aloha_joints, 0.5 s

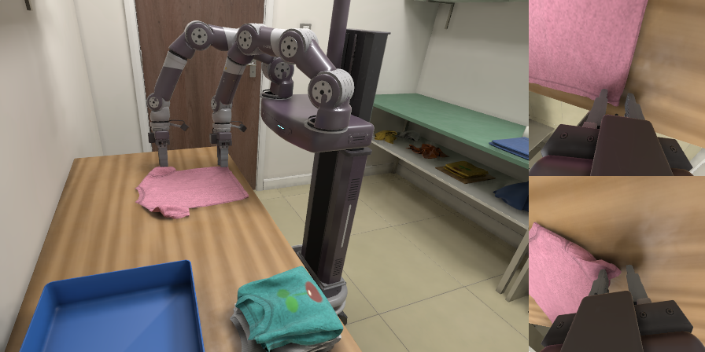R joints 6 57 15 82 29 29 -31, 512 -184 805, 3 23 -97, 1 -97 -23, 34. L joints -58 50 26 80 -16 35 72, 297 -125 804, 5 22 -97, 0 -97 -22, 34. Torso joints 723. Base. Camera 581 964 1326, -35 -82 -45, -93 37 5
[-1.015, 0.866, 0.454, 1.398, -0.282, 0.607, 1.258, 0.36, 0.101, 0.990, 0.258, 1.433, 0.501, 0.502, -0.549, 0.37, 0.723, 0.000, 0.000, 0.000]

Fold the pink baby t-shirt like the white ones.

[-1.013, 0.894, 0.459, 1.380, -0.285, 0.595, 1.259, 0.25, 0.098, 1.018, 0.261, 1.410, 0.509, 0.497, -0.554, 0.24, 0.723, 0.000, 0.000, 0.000]
